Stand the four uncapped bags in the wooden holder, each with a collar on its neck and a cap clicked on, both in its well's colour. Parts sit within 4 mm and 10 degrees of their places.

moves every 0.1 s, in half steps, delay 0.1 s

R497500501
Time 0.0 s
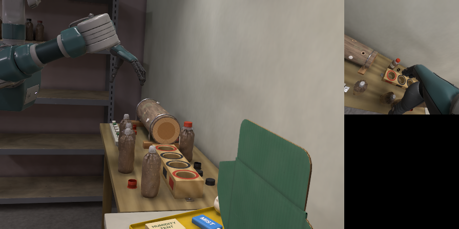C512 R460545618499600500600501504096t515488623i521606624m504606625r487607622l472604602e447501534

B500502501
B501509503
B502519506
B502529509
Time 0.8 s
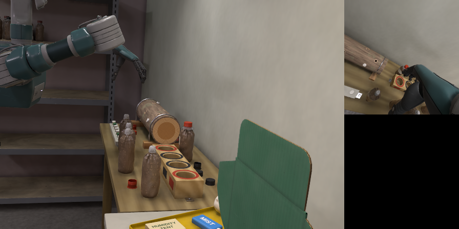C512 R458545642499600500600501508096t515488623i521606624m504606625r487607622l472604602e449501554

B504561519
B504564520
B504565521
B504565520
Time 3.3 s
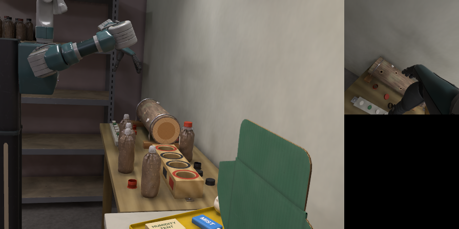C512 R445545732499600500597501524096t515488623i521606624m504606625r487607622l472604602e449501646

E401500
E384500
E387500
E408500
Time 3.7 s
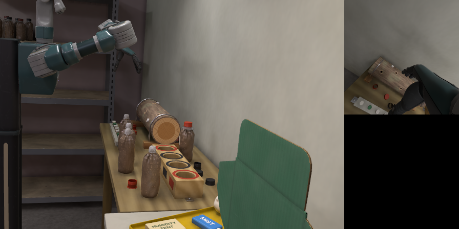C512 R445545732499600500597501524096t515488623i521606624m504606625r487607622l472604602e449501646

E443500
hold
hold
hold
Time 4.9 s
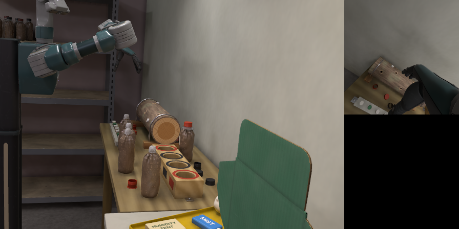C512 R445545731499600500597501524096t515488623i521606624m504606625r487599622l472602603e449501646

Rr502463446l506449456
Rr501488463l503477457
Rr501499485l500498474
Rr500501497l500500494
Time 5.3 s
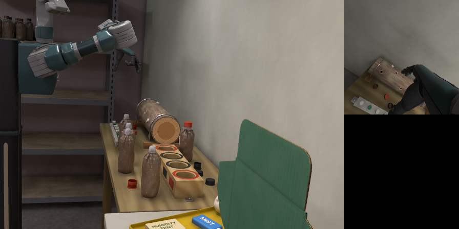C512 R445545731499600500597501524096t515488623i523606624m506606625r489540570l479538569e449501646

R498500498t500503501i500494501m500497500r500500498l500500496
R498504488500502500500t500509501i500488501m500491500r500500499
R501510471500506500500t500511501i501488501m500488500
R504518451500514500500t500506500i501495500m500489500e502498461
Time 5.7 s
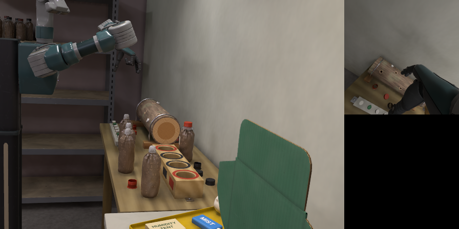C512 R445545731499600500597501523094t515491624i523599625m506603625r490540566l478539560e449501645

R506522436500524500500t500505500i500497500m500495500e494482450
R505524430500532500500t500504501e490480453
R505524430498536500500t500514501i499493500m500495500r500500498l501501498e487478458
R507524432498538500500t500504500i500499500m500498500r500500499l501500500e486476462
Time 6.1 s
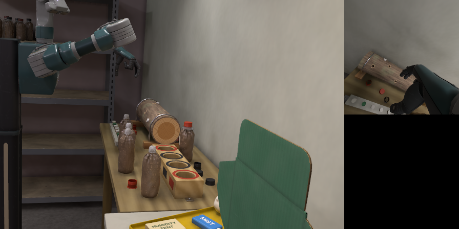C512 R447549718499600501600500508077t515500625i524592626m506593625r490540566l478539560e449499636

R508522434498538500500t500509500i500497500m500495500r500500498l501501498e482468462
R506522434500538500500t500494499i501503500m501502500r500500501l500500501e480472465
R506522434500538500500i500503500e484484464
R505524432498538500500e482482466
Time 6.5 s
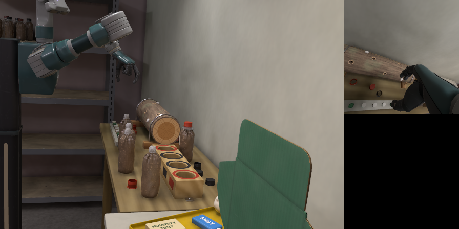C512 R449554704500600500598501480065t515508625i524589626m506589625r490540565l479539558e445493628

R507524432498538500500m500501500e484484466
R508522434498538500500e490496465
R508524434498538500500e488494465
R506524434498538500500e484488466
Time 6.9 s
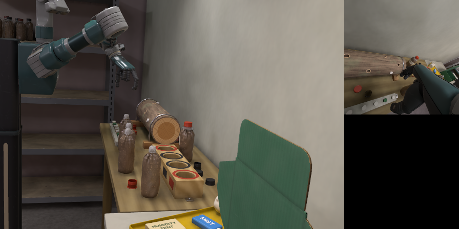C512 R451559689500600500589500454074t515502624i523592626m507592625r490540566l479539560e442491621

R506524434500538500500e486496464
R506524434500538500500
R507524432498538500500
R508524434498538500500
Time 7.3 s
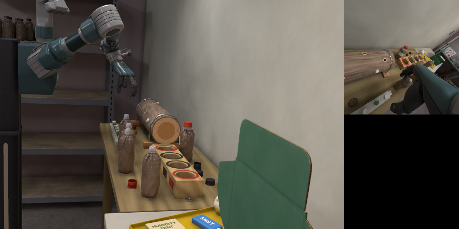C512 R453565674500600501573501431075t515502624i523592626m507592625r490540566l479539560e439490613

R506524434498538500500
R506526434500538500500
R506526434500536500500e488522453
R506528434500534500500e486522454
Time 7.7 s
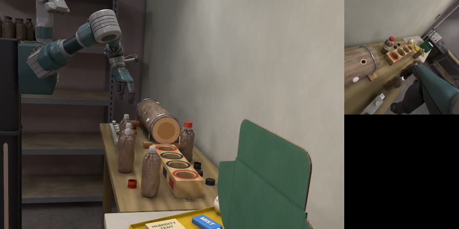C512 R455570660500600500551500414075t515502624i523592626m507592625r490540566l479539560e438496604

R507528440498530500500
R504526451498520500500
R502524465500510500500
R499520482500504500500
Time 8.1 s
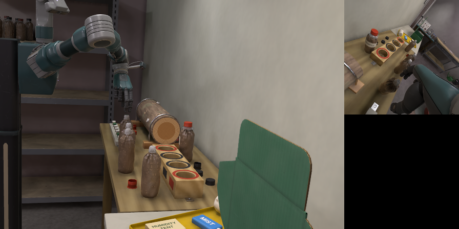C512 R457576647499600500532500405075t515502624i523592626m507592625r490540566l479539560e436500595

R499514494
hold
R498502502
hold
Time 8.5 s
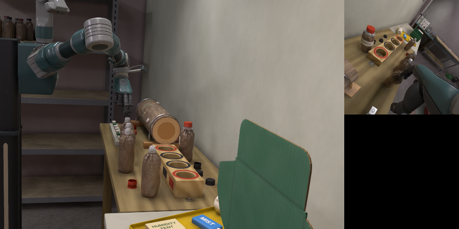C512 R458579644499600500530501405075t515502624i523592626m507592625r490540566l479539560e436503593

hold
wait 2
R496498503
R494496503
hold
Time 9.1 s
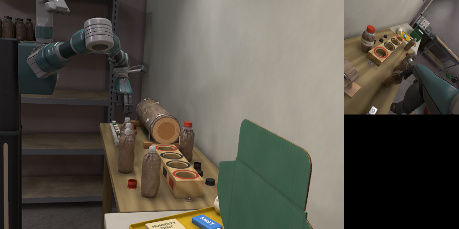C512 R457579644499600500530500405075t515502624i523592626m507592625r490540566l479539560e436503593

R496498503
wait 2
R498492502
R498482502
R497470496
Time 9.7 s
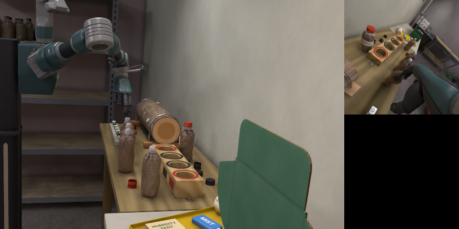C512 R457579644499600500530500405075t515502624i523592626m507592625r490540566l479539560e435502593

R500462490
R506468473
R511482454498500498500e466508455
R513498443e466518451
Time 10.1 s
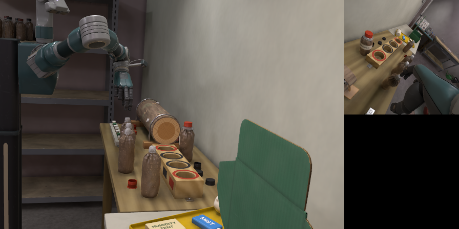C512 R458572642499600500530501405075t515502624i523592626m507592625r490540566l479539560e432501589

R512512447e470526454
R508522462
R503528479498500498500
R499524494
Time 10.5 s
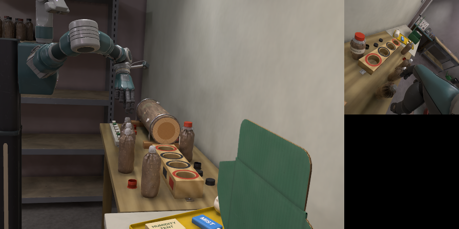C512 R461574630500600500530500405075t515502624i523592626m507592625r490540566l479539560e426505580

R498518500
R498510502
hold
hold
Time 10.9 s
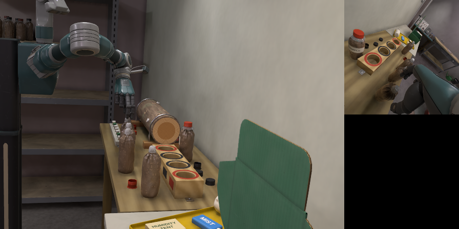C512 R462578629500600499530499405075t515502624i523592626m507592625r490540566l479539560e427507580

R496502501t500502500m500499500
R500520500t500506500i500496500m500495500
R504544499
R504560501t500506500i500496500m500495500
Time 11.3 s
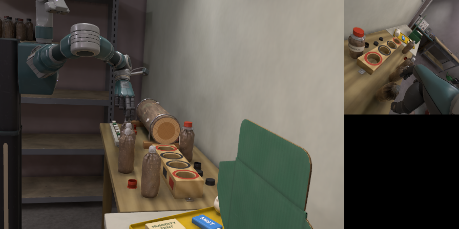C512 R462581629500600499530499405069t515505624i523590626m506589625r490540566l479539560e427508580

R500562502t500505500i500496500m500495500
R496550503502500500500t500505500i500496500m500495500e511514504
R496536501t500505500i500496500m500495500
R496518501t500504500i500496500m500495500
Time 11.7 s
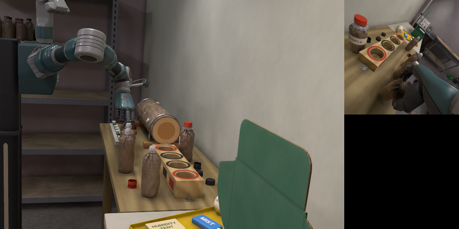C512 R463593629500600499530499405057t515511624i523585626m506583625r490540566l479539560e431512582

Rt500499500i500496500m500499500
Ri500495500
Ri500499500m500501500
Rt500508500i500499500m500496500l500500499
Rt501515499i500496500m500493499r500500497l501500497
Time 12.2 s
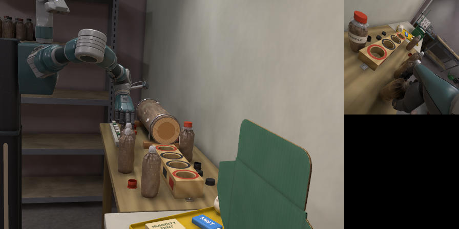C512 R462595629500600500530499405055t515511624i523581626m506581625r490540566l479539560e431513582

Rt501519498i500492499m500491498
Ri499491499r500500497l501501497
R498496502t500517498i499489499m500489498r500500497l501500498
R498486502l500500498
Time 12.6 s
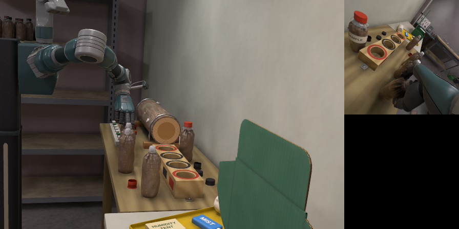C512 R462595629500600500530499405050t515515624i524580625m507580625r490540563l479539556e431513582

R498474500r500500497l500500498
R500452500t501517497i499492499l500500498
R506432497m499492498r500501497l500501498
R516416487
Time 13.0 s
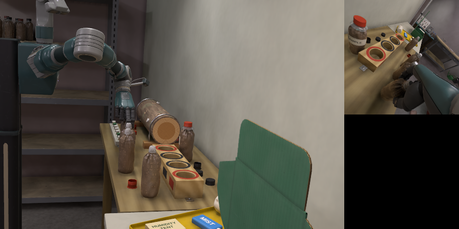C512 R463590629500600500530500405047t515515625i523577626m507577625r490540560l479540554e430511581

R530410475
R549416462i500493499r500501498l500501498e466484477
R563432449
R573454439498500498500
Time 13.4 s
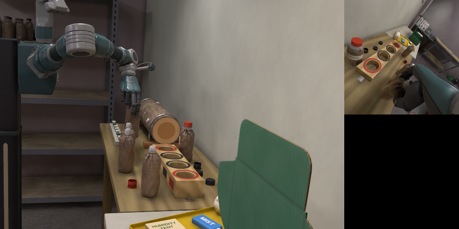C512 R469572623500600500530500405046t515517624i523578626m506577625r490541557l478541552e423508576

R581472434r499502499
R584488432
R584498432
R584506432498500498500e515520504
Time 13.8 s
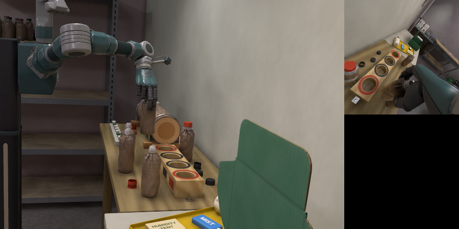C512 R486565610500600500530500405045t515517624i523578626m506577625r490543556l478541551e421509574

R581514434e519522507
R570524442e521530507
R555530455e522528509
R536536470
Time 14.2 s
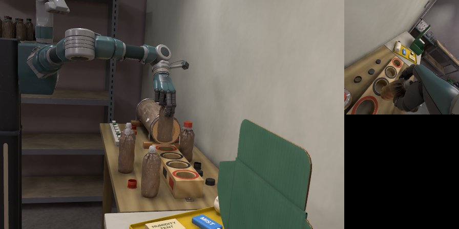C512 R503568596499600500530500405045t515517624i523578626m506577625r490543556l478541551e424513575

R520534485
R507528495e508520501
R500518500e508524499
R496510503
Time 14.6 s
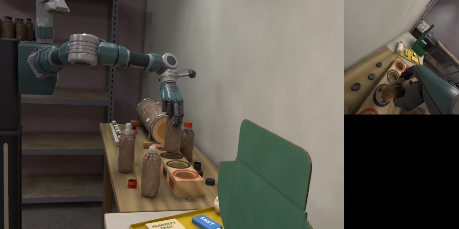C512 R509575591500600499530499405045t515517624i523578625m506577625r490543556l478541551e427517576

hold
hold
hold
R497504505
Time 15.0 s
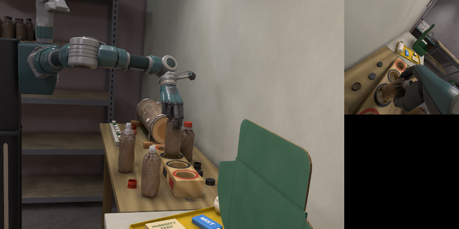C512 R509576592500600499530499405045t515517624i523578625m506577625r490543556l478541551e427519576

R497514507
R499522506500502500500
R498526502
R498532502
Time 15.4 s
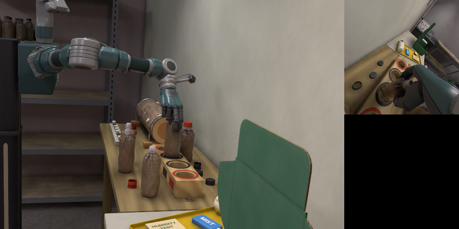C512 R509580592500600499529499404045t515517624i523578625m506577625r490543556l478541551e427519576

R496540503
R496540503
R496538501
R496528501
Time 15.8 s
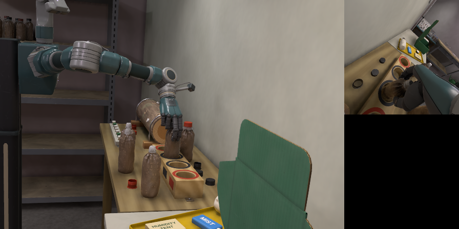C512 R509589592500600499529499404045t515517624i523578625m506577625r490543556l478541551e429522577

R496518503
R498508502
hold
hold
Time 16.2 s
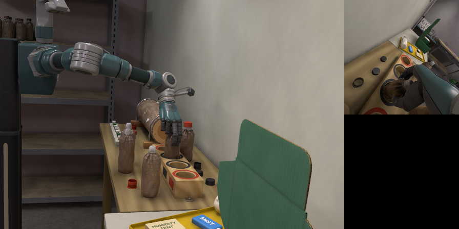C512 R509592592500600499529499404045t515517624i523578625m506577625r490543556l478541551e429523577

Rt500511498i500494499m500494499
R496498503t500504500i500498500m500498500
R496496503t500499500i500501500m500501500
R496494503t500499500i500502500m500501500
R496484501t500499500i500502500m500502500
R496468501t500498500i500502500m500502500
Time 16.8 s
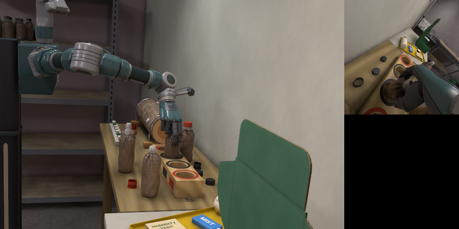C512 R509592592500600499529499404050t515515624i524580626m506579625r490543556l478541551e429523577

R494452501t500495500i500505500m500505500r500499501l500499501
R488446500502498500500t500489500i500510500m500510500r500499502l501498503
R465454494502492498500t500489500i500510500m500511500r500498506l500499504
R439466486503484493500r500499504
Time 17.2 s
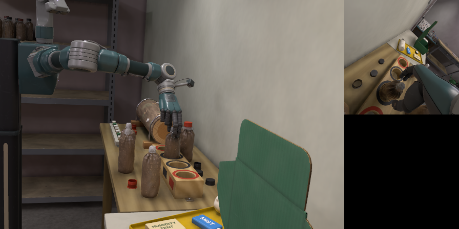C512 R508583592501600500530500405065t515507624i524588626m506587626r490542558l478540553e427521575

R414472480504476489500r500499507l501499505
R399476476506472489500l501499504
R395480477506470489500r500499503l501499504
R399484478506470489500r500500502
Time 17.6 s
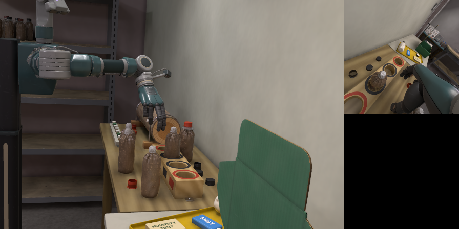C512 R490577587507600504546500411075t515502624i524592626m506592625r490540565l479539558e408528561

R410488480506474489500e380594473
R424492482505478491500
R441500487503486495500
R458506491502492498500
